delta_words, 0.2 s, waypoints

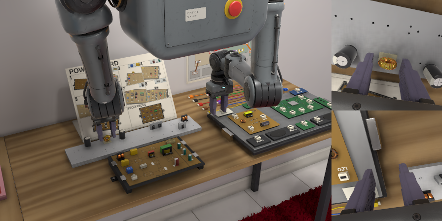R 192 747 1343, 0 100 0, -90 0 -45, 39. L -247 810 1267, 0 100 0, -90 0 -44, 42. Base. Camera 840, -1 49 87, 100 2 0

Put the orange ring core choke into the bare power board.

R right 0 L left 1 down 6 near 1 tipaway 0 B500500500
